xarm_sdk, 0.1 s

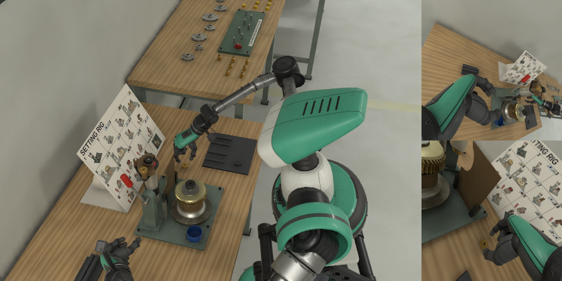R 447 -366 49, -1 1 -100, 96 27 0, 20, tips 15 22 124, 15 71 126, 7 43 74, -10 40 66, -22 39 59. L 562 187 271, -41 -86 -30, -84 22 50, 38, tips 15 -20 124, 23 -73 125, 6 -73 125, -10 -40 66, -21 -39 59. Base. Camera 337 923 1321, 0 -74 -67, -100 -1 1
right.set_servo_cartesian([446.6, -365.9, 49.2, -179.7, -0.4, 105.9])
right.set_gripper_position(177)
right.move_thumb(14.7, 22.3, 124.1)
right.move_index(15.2, 71.5, 125.7)
right.move_middle(6.7, 43.2, 73.8)
right.move_ring(-10.0, 40.5, 66.0)
right.move_little(-21.6, 39.2, 59.3)
left.set_servo_cartesian([562.1, 186.7, 271.1, 120.9, -54.5, -51.3])
left.set_gripper_position(337)
left.move_thumb(14.7, -20.0, 124.4)
left.move_index(23.2, -72.7, 125.4)
left.move_middle(6.4, -73.5, 125.0)
left.move_ring(-9.7, -40.5, 65.9)
left.move_little(-21.4, -38.9, 59.3)
base.move(0.0, 0.0, 0.0)

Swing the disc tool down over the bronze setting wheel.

right.set_servo_cartesian([446.6, -366.0, 49.0, -179.7, -0.5, 105.9])
right.set_gripper_position(321)
right.move_thumb(14.8, 8.3, 126.1)
right.move_index(16.2, 85.5, 126.7)
right.move_middle(4.7, 48.2, 96.8)
right.move_ring(-10.0, 40.4, 65.6)
right.move_little(-21.3, 39.2, 59.4)
left.set_servo_cartesian([562.2, 186.6, 271.1, 120.9, -54.4, -51.3])
left.set_gripper_position(335)
left.move_thumb(14.8, -20.1, 124.4)
left.move_index(22.9, -71.9, 125.3)
left.move_middle(6.3, -72.7, 124.9)
left.move_ring(-9.7, -40.5, 65.4)
left.move_little(-21.2, -38.9, 59.4)
